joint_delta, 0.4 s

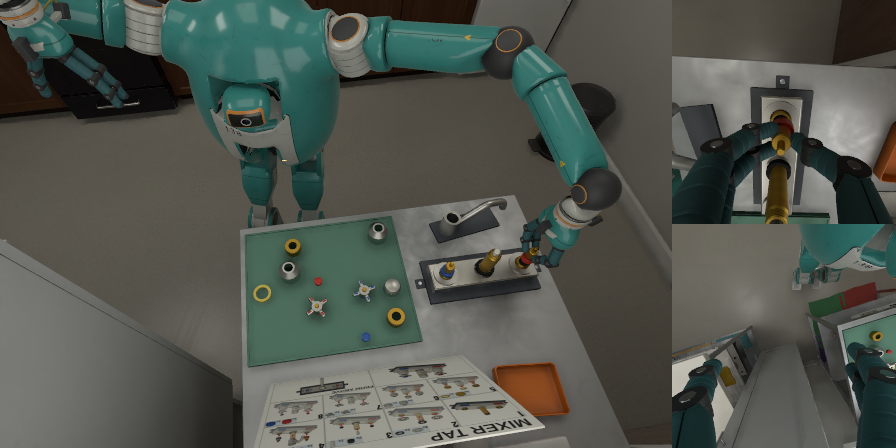R joints 121 87 -65 117 132 -110 -23, 289 -247 389, 0 0 -100, 0 100 0, 126, tips 0 -75 146, 12 74 147, -12 74 147. L joints 84 98 -100 61 -63 74 -9, 373 685 113, 2 0 -100, 96 26 1, 10, tips 0 14 145, 12 -13 147, -12 -13 146. Torso joints 483. Base. Camera 795 306 877, -50 -7 -86, -13 99 -1

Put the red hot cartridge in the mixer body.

R500500500500500500500500 L491486497482506508493490t500492496i500507497m500506498 B500500500
